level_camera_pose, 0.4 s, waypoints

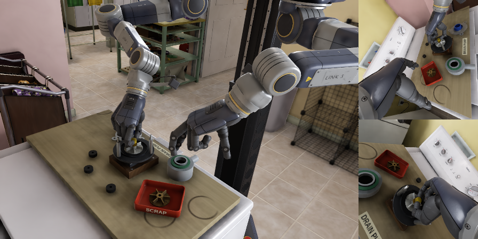R -100 473 678, 0 100 0, -30 0 -96, 4, tips 18 33 106, 19 59 109, 7 45 63, -10 43 56, -22 42 51. L 76 374 519, -1 100 0, 100 1 -9, 96, tips 15 12 123, 24 -105 125, 6 -107 126, -10 -41 66, -21 -40 59. Base. Camera 567, 4 49 87, 100 -7 0
R475618419500600500470500404004t500500500i500500500m500500500r500500500l500500500 L519593380499600500600501491096t500500500i500500500m500500500r500500500l500500500 B500500500

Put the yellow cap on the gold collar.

R475618419500600500470500404011t500495501i500505499r501500500 L519593380500600500600500491096t500499501i500499500
